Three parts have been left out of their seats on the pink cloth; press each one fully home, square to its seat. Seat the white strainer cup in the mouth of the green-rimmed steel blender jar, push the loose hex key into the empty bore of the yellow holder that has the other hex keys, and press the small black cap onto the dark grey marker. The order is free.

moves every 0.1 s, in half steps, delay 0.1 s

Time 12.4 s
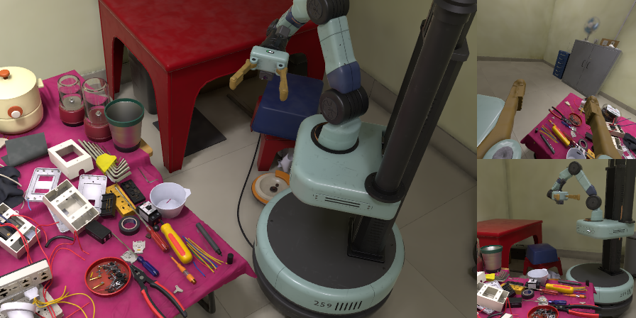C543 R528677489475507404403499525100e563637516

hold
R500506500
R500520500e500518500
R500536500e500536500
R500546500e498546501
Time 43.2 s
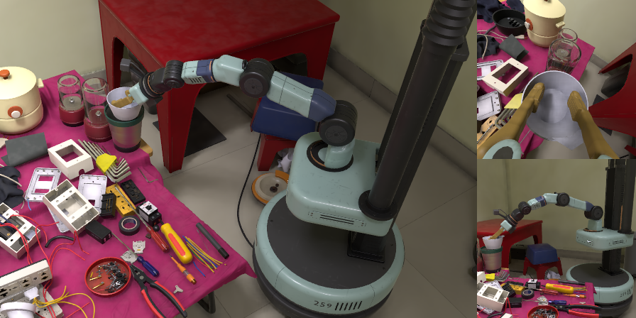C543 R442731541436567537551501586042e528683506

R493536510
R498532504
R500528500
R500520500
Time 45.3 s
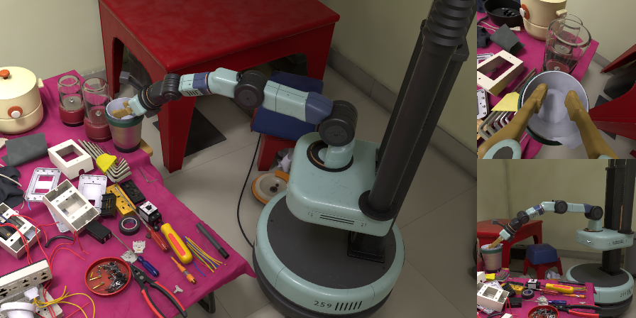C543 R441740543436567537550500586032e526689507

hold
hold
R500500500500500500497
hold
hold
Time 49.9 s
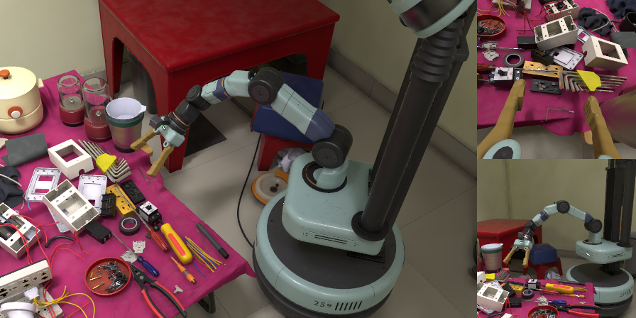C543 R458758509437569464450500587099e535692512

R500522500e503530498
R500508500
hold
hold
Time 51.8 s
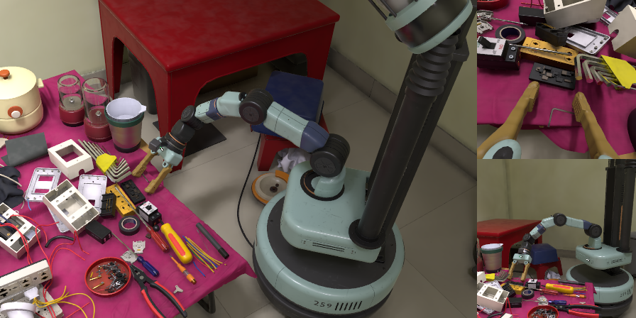C543 R458775507443571458441500581059e531707514

R514504509
R516504511502498499460
R514504509502494499481
R513502507500492500500
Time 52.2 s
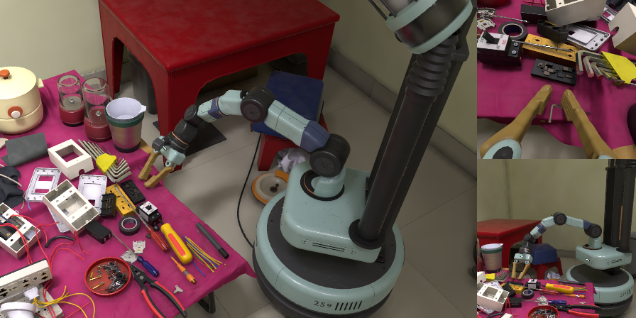C543 R460775509443571458440500580014e532706515

R509504506499494498500
R505502504
R501494502
R503486500
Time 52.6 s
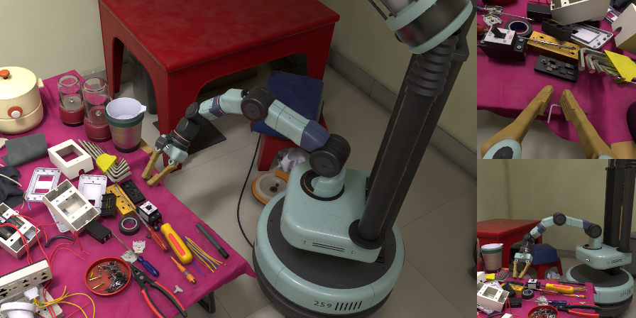C543 R462775509445571456437500578014e533706516

R512482506500498500500
R521484511500496500500
R516492511
hold
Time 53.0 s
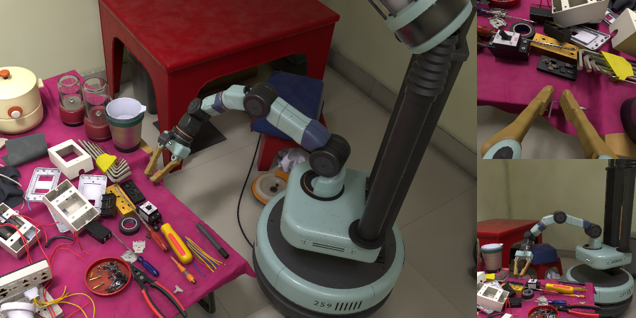C543 R465772511445571455436500577014e535703517

hold
hold
hold
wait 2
R513512507503504498500
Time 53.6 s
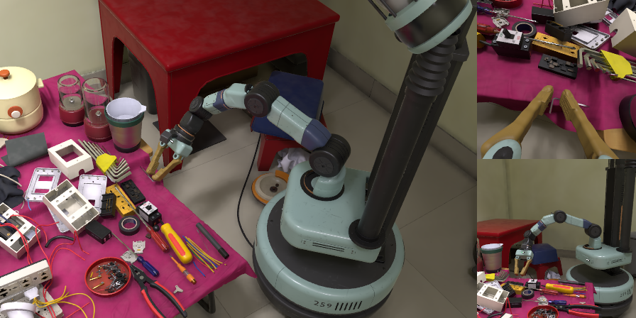C543 R465772511446571455436500577014e535703517

R528522517505506494500
R526526518
R518524514502502499500
R510520507
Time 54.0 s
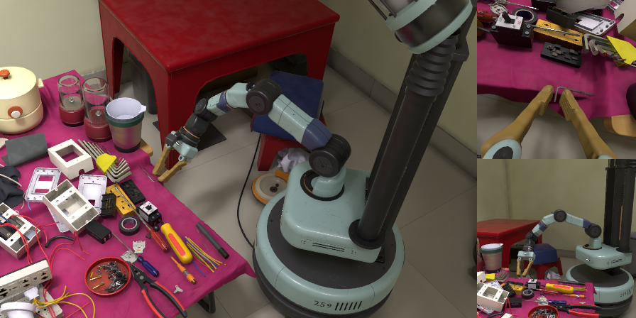C543 R470777514446573458439500579014e536703518

R504516502
R499512498
R496508498
hold
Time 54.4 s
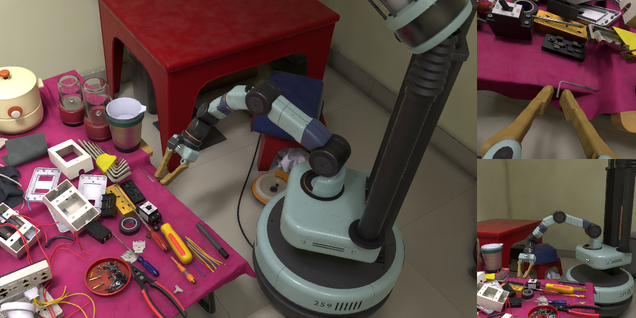C543 R470780514446573458439500579014e535704519

hold
hold
R500500500500500500487
hold
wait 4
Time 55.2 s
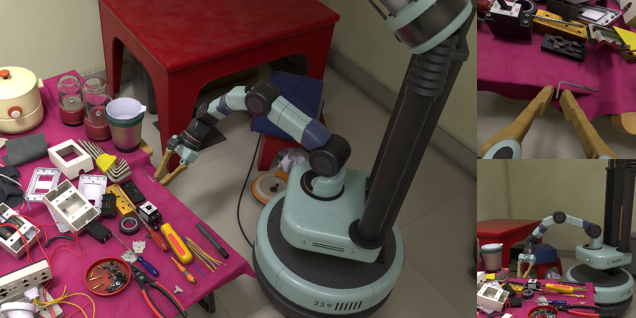C543 R470780514446573458439500579003e535704519

hold
hold
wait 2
R505496494
R511492489
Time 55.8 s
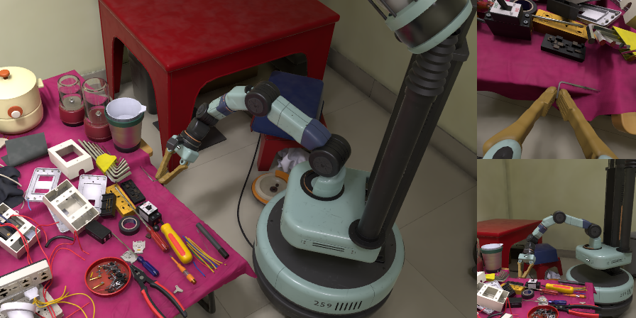C543 R470780514446573458439500579002e535704518

R515488481
R517484472
R506478465
R492472463
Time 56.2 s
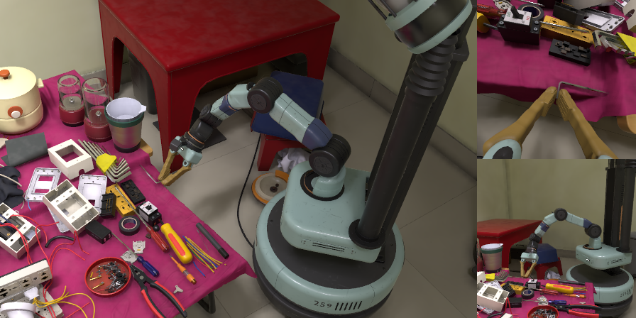C543 R473777510446573459439500579002e537698515

R483474471497498502500
R480480480494496505500
R481486489495496506500
R485492494496498505500
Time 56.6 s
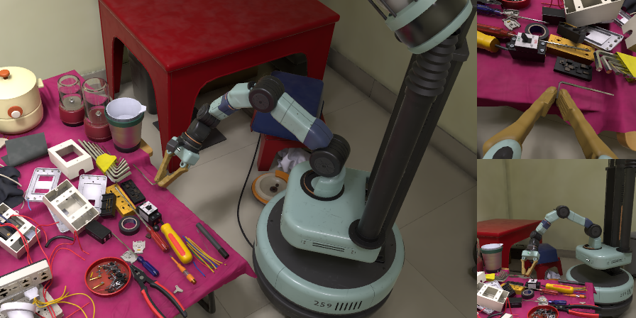C543 R469772504445571456437500578002e536697513

R492496496
hold
hold
hold
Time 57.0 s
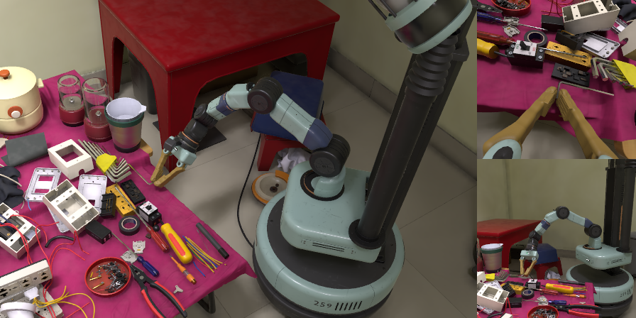C543 R468771503444570455437500578002e536697513

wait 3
R490500493502500503500
R479500486506500505500
R474500482
R475500484
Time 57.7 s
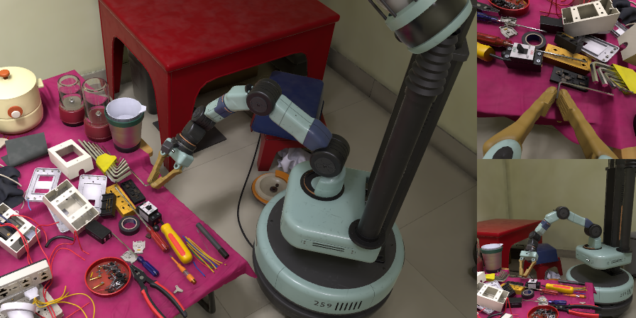C543 R464771501443570457437496578002e534698511

R480500490
R485500494
R490500500
R492500506
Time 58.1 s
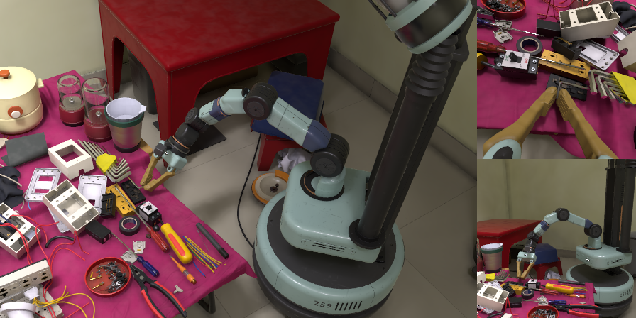C543 R461771499443570457437497578002e533700510

R490500513
R487498515
R488500517
R489500516
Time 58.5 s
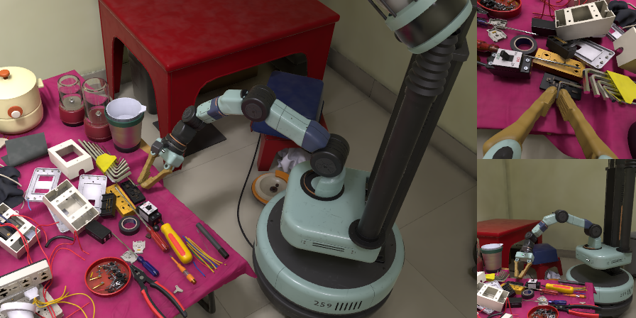C543 R458771502443570457437497578002e532703511

R491500512
R493498508
hold
R498500501
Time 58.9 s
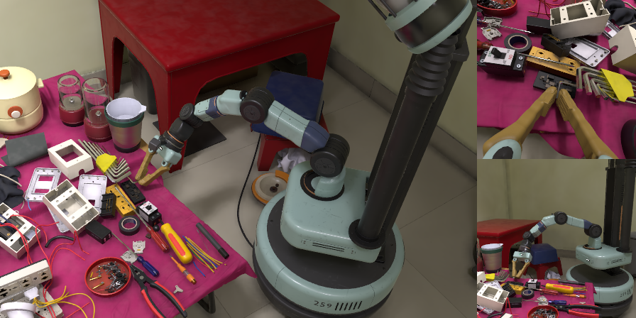C543 R457771504443570457437497578002e531705512

R498500501
hold
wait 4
R496500505
R491500512
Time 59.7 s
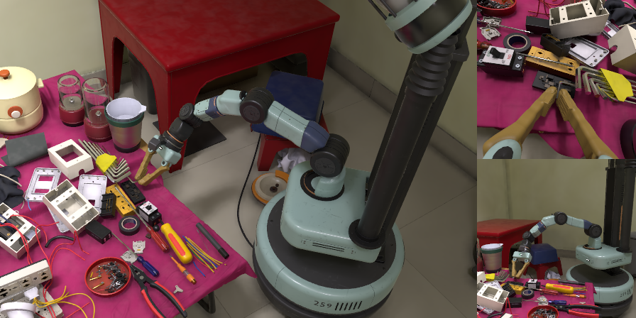C543 R457771504443570457437497578002e531705512

R488500514
R488500514
R488498514
R490500510501502502500
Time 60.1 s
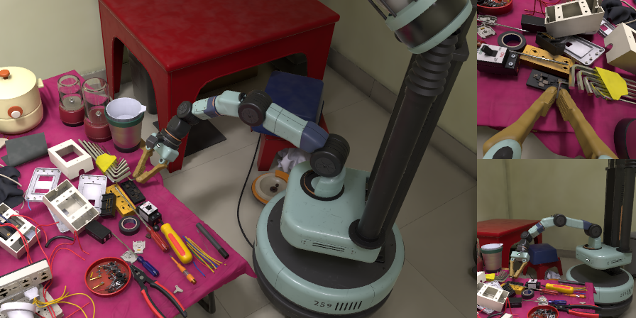C543 R455771507443570457437497578002e530710514

R490498503501506502500
R491496494498512501500
R491496489498516501500
R493496485500518500500
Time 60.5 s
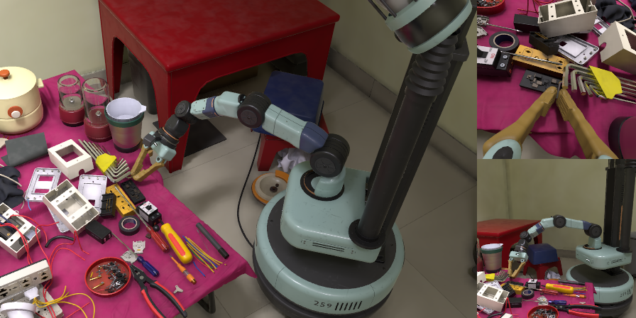C543 R453771507440569460442497581002e530708512

R493496485500518500500
R495498484500518500500
R494500482500518500500
R495500484500518500500
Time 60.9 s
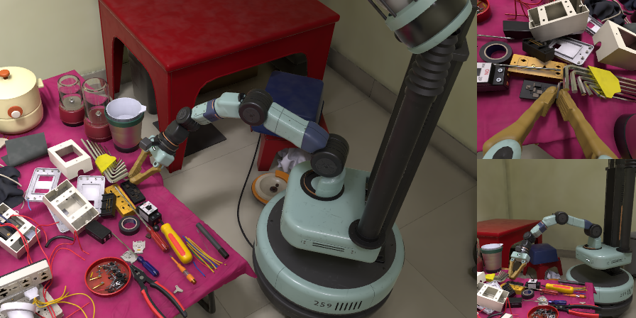C543 R451771504435570469454496588002e531703508

R495498484500518500500
R496498488500514500500
R498500494500508500500
hold
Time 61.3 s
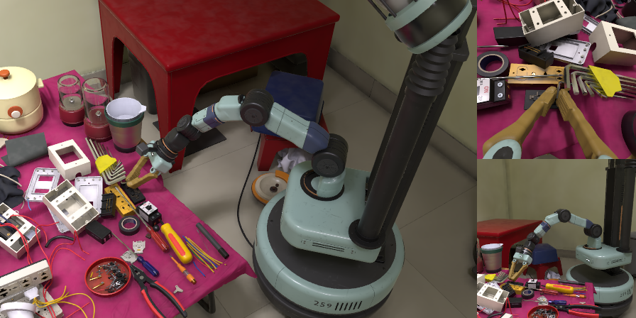C543 R450771501432570477464496593002e531701504

hold
R500498500
hold
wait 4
R501500504501492502500
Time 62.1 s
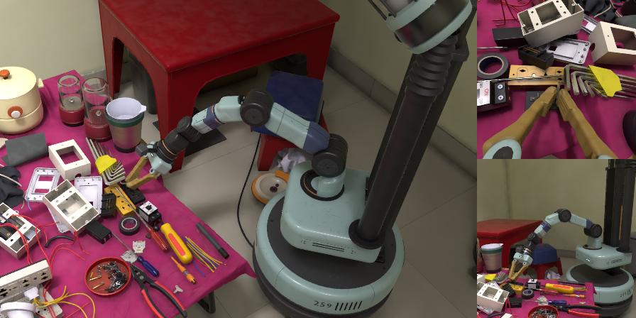C543 R450771501432570476464497593002e531701504

R502500509501482502500
R501502512500480500500
R503502513500486500510
R503502510500492500507
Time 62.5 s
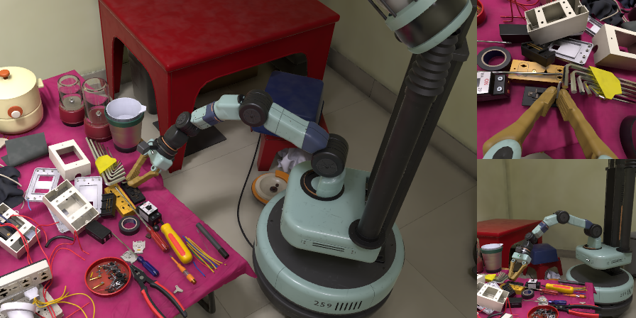C543 R451771503435570469453496588002e530704508

hold
hold
hold
hold
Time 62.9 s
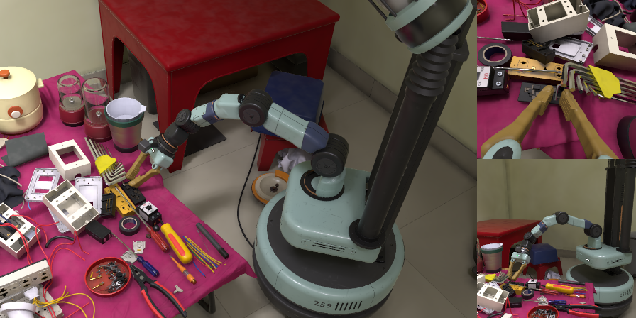C543 R451771504436570468452496588013e530704508

R502500499500500500517
R507492502501498502500
R512484506504496502540
R513478513507494502540
R506476518508492504540
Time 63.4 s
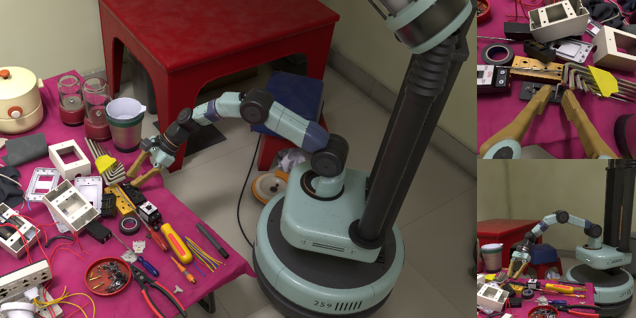C543 R452769505436569468451494587042e532701509

R495476519511490504537
R485478517515486506500
R474486515515486506500
R466496511512488506500
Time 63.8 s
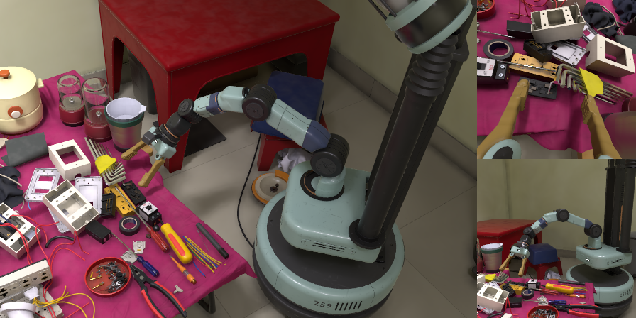C543 R451764508436570469444485581091e532703510

R465508504509492506500
R473512498506494505500
R485508497
hold
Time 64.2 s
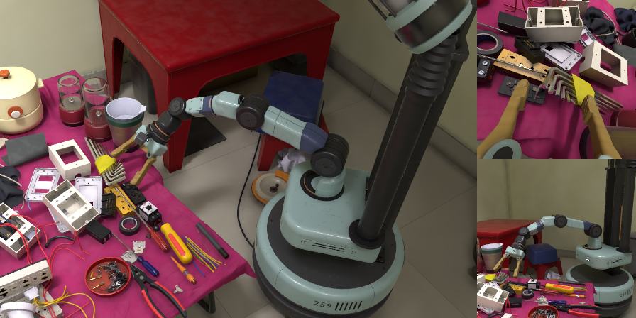C543 R445765509435570469439478576091e529710510

R497500500
hold
hold
hold
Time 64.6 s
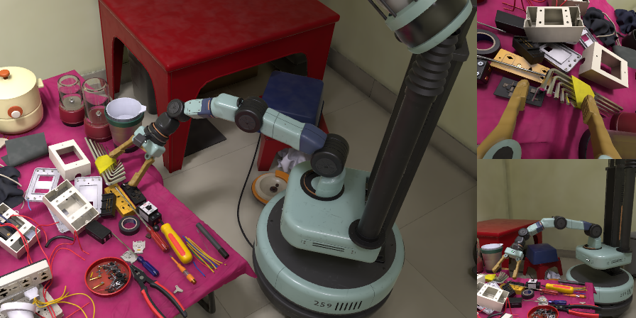C543 R444766509435570469440478577091e529711510

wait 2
R496504501
R493510500
R494516499499500498500
R499518498496500498500
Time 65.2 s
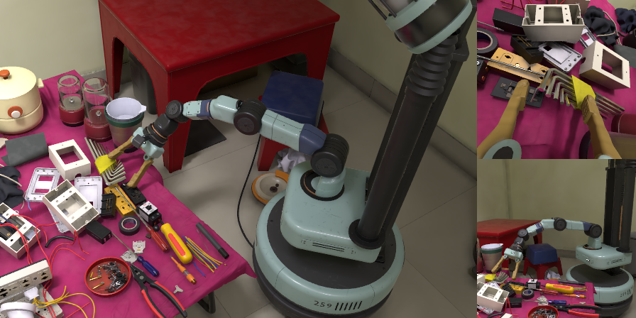C543 R443767509435570469440478577091e528714510

R502522496
R504528495
R505528496496500495500
R505528496495500494497
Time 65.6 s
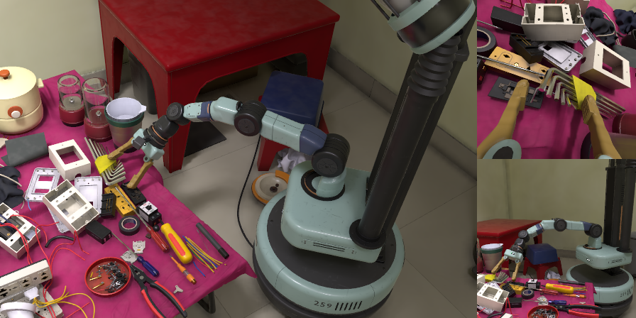C543 R443768509434568470440476577091e528714510

R505526496494500492497
R505526496494500492497
R506526495494500492497
hold
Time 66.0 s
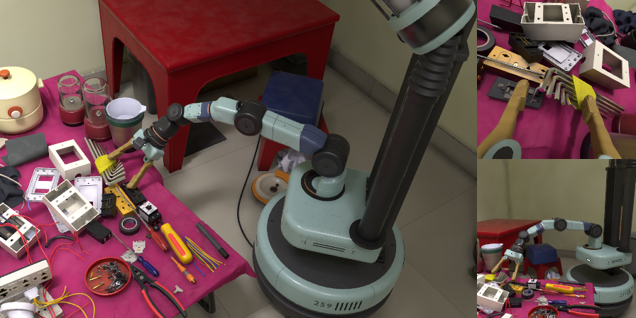C543 R443768509433568471441475577089e528713510

R507526492
hold
hold
R506528495490498490492
R506530495490498490486
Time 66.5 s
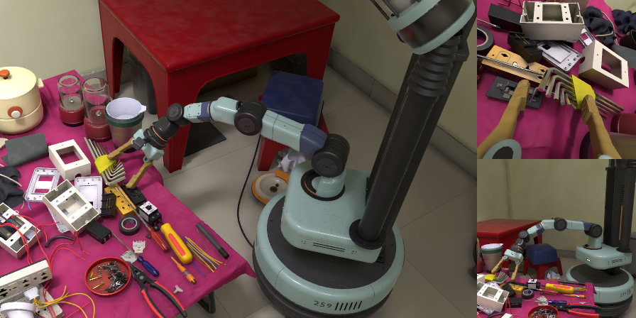C543 R442767510433568470441475577082e528714510

R510534493493496490500
R508536491494496489493
R507536492496494491500
R507536492497494492500
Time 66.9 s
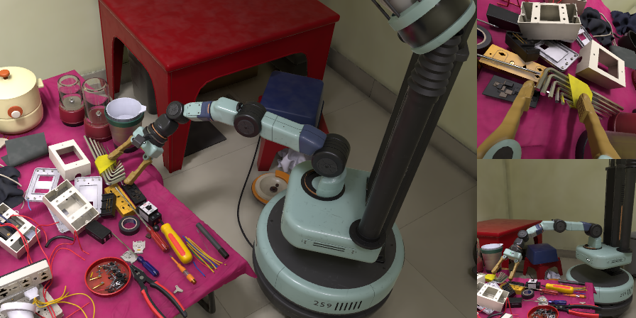C543 R442767511433567469440475576074e528716511

R506536495498494491500
R505536496501494492500
R505536496
hold
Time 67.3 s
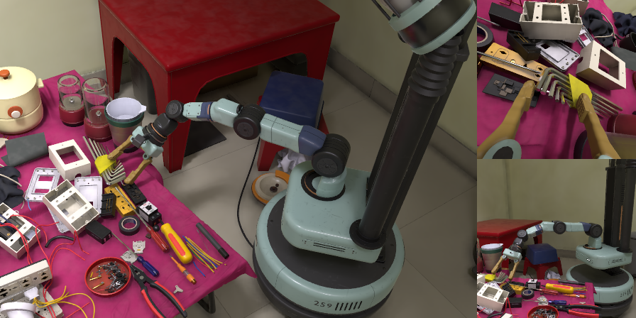C543 R442767511434568469439474575073e527718511

hold
R504526495495496496500
R503514498494498499503
R503506498
